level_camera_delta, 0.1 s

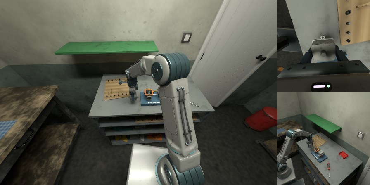R -47 578 519, 1 100 -1, -5 1 100, 65. Camera 672, 0 72 69, 100 0 0

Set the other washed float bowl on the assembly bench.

R500545500500500500490
